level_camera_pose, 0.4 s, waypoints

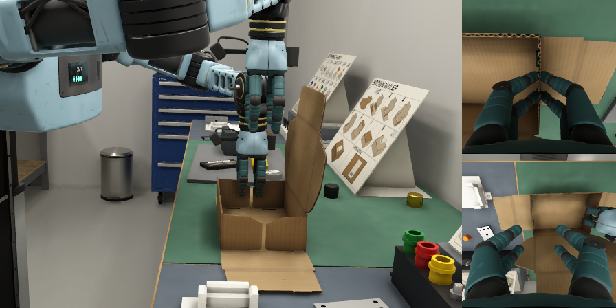R 59 127 826, 1 100 3, -4 -3 100, 51, tips 18 -34 131, 19 34 131, -19 34 131, -19 -34 131. L 55 313 1031, 1 100 0, -6 0 100, 0, tips 19 6 130, 19 -6 130, -19 -5 130, -19 7 131. Base. Camera 357, 1 22 98, 100 -4 0
R515532456501600503496497600051t500500500i500500500m500500500r500500500 L514578508501600500494500600000t500500500i500500500m500500500r500500500 B500500500

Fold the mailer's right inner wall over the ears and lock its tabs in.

R508529432500599512496488599051m500499500r500501500 L514579508500600500494500600000t500481489i500529480m500530479r500468479 B500500499
